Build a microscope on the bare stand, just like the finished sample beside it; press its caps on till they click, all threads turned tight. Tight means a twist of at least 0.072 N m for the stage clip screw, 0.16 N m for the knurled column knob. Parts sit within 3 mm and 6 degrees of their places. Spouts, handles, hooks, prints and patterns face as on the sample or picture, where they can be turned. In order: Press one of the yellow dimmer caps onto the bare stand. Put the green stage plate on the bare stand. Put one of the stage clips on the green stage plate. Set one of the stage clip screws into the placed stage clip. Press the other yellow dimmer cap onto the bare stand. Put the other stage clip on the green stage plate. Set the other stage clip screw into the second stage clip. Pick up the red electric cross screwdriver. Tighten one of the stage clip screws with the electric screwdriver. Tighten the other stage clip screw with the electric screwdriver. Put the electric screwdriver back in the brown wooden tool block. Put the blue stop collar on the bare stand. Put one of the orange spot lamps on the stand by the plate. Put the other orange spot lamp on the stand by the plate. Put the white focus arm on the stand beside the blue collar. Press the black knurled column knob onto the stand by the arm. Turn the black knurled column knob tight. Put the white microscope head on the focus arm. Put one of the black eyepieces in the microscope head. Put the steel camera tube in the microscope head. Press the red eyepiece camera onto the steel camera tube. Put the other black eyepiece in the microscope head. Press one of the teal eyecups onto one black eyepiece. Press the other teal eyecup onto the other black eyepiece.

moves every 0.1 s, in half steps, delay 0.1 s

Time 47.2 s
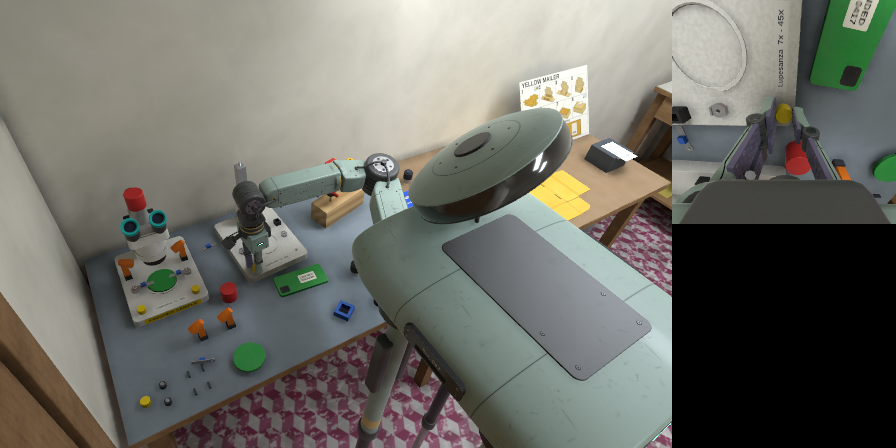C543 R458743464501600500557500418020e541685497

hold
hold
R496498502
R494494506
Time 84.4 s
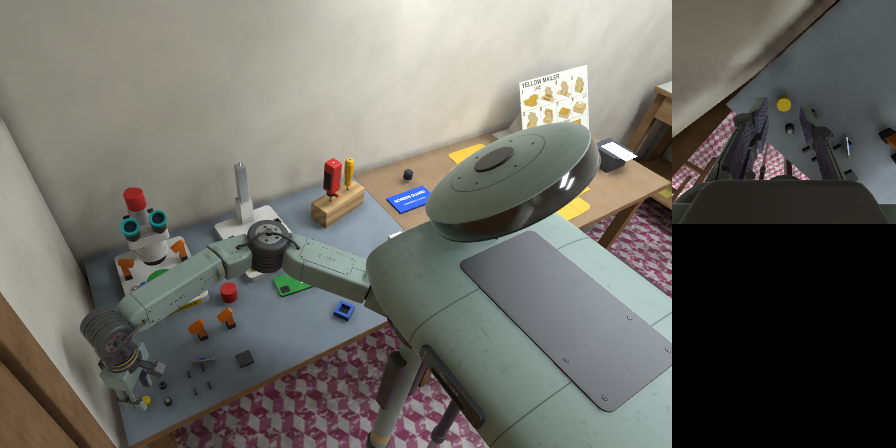C543 R406743367501600501515499599040e472687429

R500526502
R500534502
R500532500
R500526500
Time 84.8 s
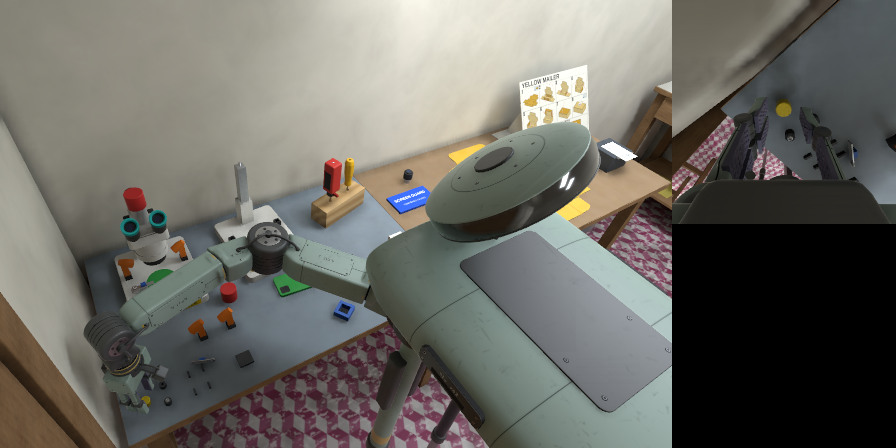C543 R406748368501600500515499599040e472689429

R500520500500500502460
R500512500
hold
R500502500
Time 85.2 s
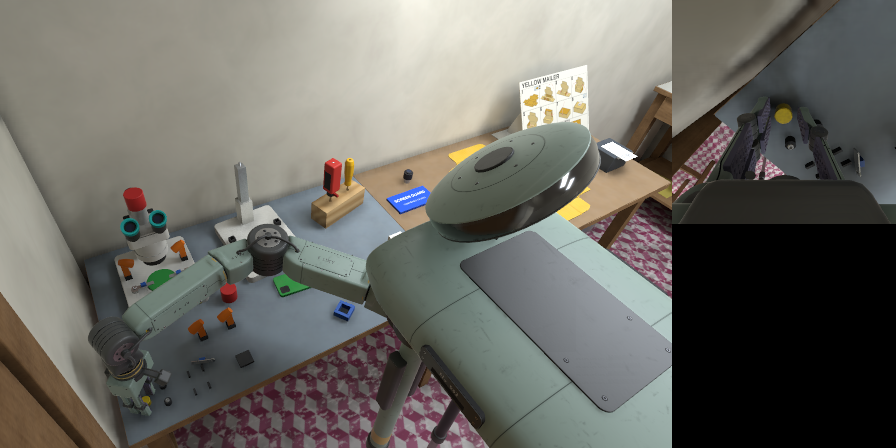C543 R406752368500600500515500599026e472691430

hold
hold
R502482502
R506460506500502500500
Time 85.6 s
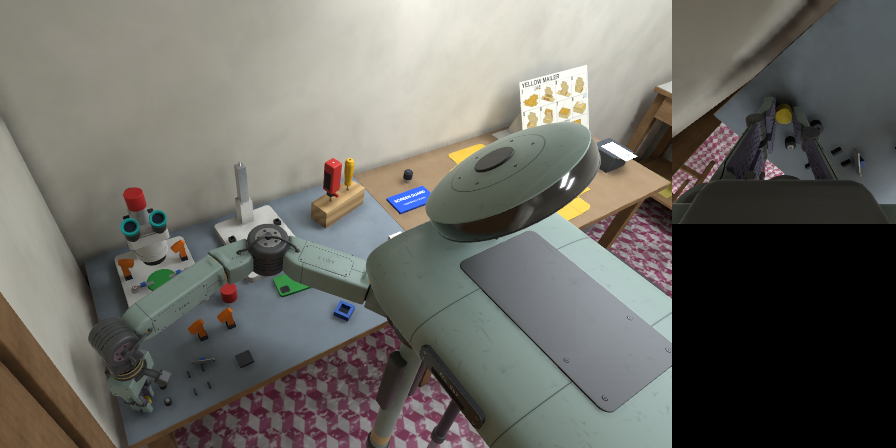C543 R406752368500600501515500599020e472691430

R519440525500514500500
R534434544500526498500
R547438564500534498500
R555444575500538498500
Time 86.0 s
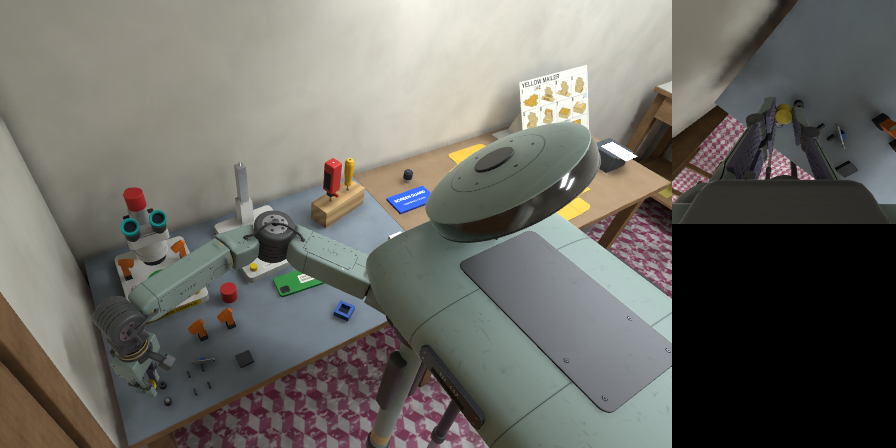C543 R411740374500600501527500596020e475685435

R558456581500538498500
R560464585500540500500
R562472585500540498500
R562476589500540498500
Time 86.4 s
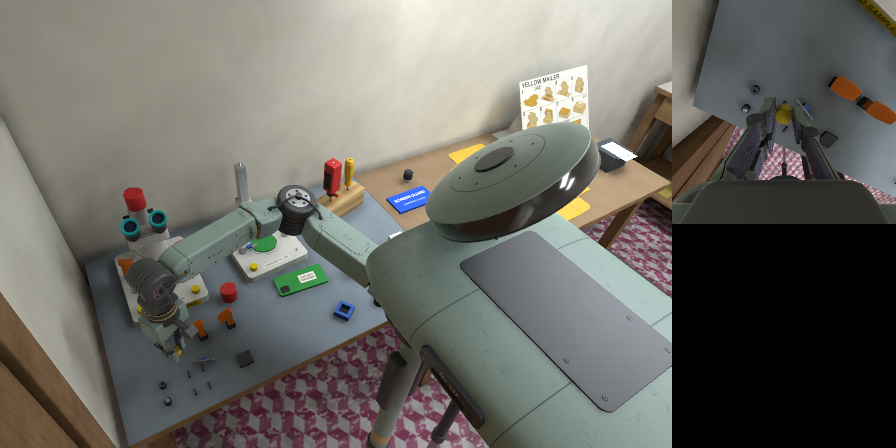C543 R423731391499600501553500585020e486679452

R560480589500538498500
R560482589500538498500
R558486587500538498500
R558488587500538498500
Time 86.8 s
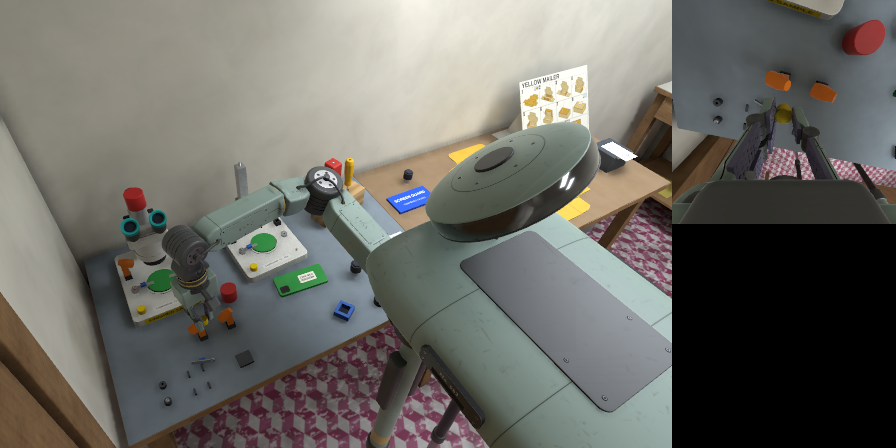C543 R436727409500600500574500567020e501676467

R558492589500540498500
R558492589500540500500
R556496585500538500500
R556498587500538498500e583504534
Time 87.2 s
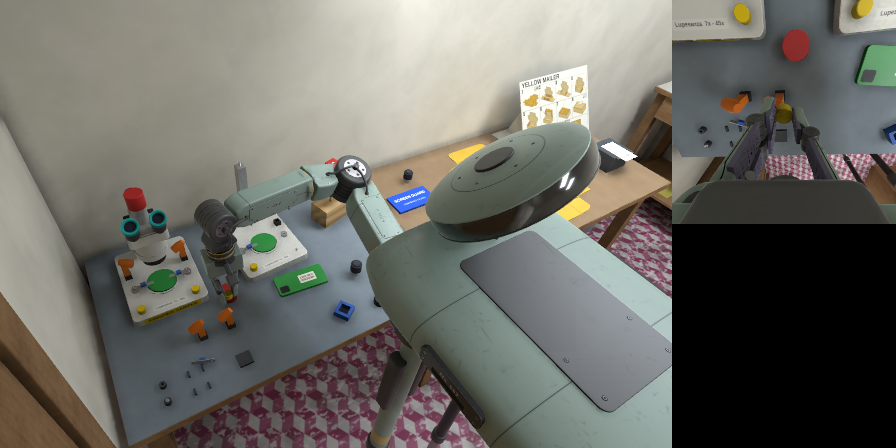C543 R448725427499600500590500544020e519674478

R554500585500538498500
R554500585500538498500
R554502585502538500500
R552504582502538500500
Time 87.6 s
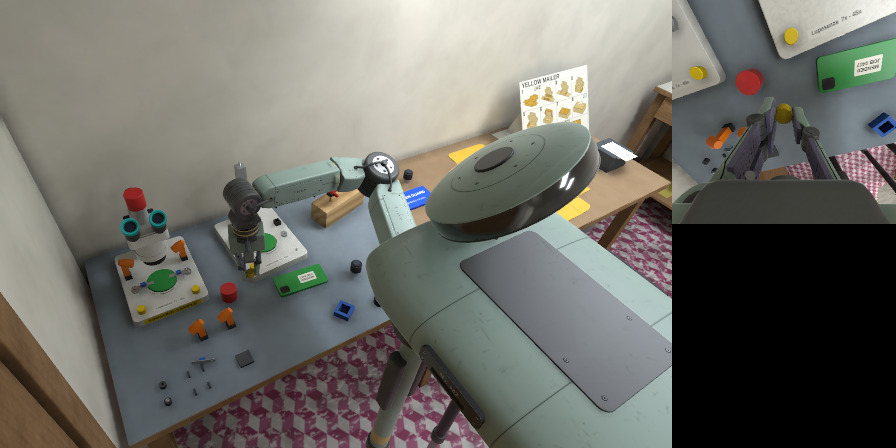C543 R459725445500600500598500518020e537675484

R552508584500538500500
R552510582500538498500
R552512582500538498500
R552516582502538498500
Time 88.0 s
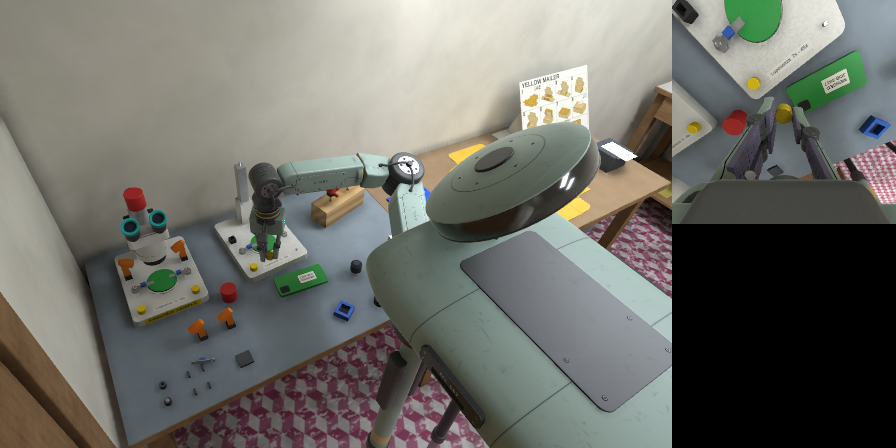C543 R471727464500600500599500487020e558676487

R550520580502538500500
R551526576500538500500
R547536572500532500500
R541544564500524500500
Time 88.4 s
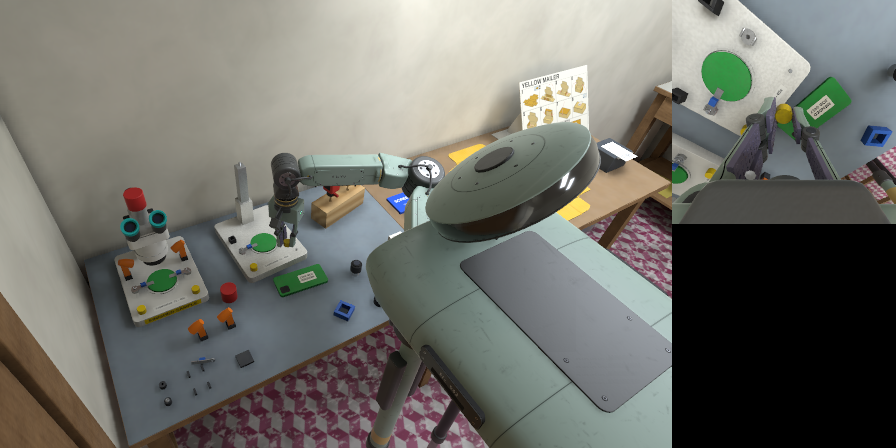C543 R480731479500600500593500464020e568678487

R526544541502514500500
R513538521
R504522506
hold
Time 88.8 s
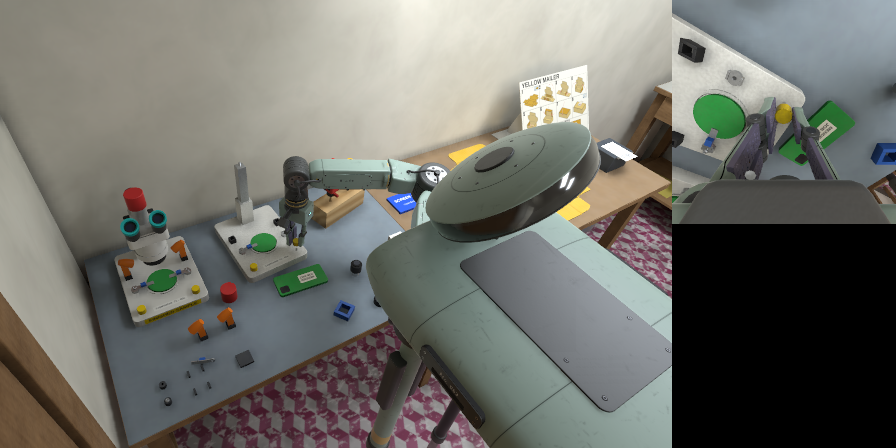C543 R485740486501600501590500456020e575682486

hold
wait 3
R500504498
R500510498
R498512500
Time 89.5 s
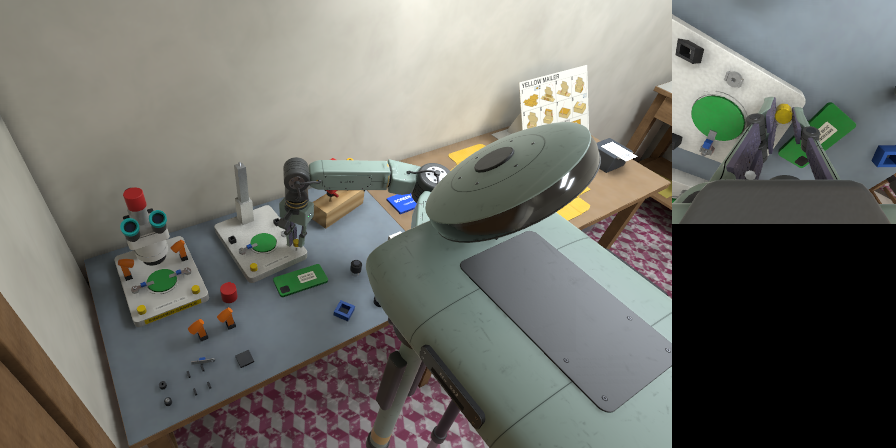C543 R485740486500600501590500456020e575683486

R498512500
R500512500
R500512498
R500512498
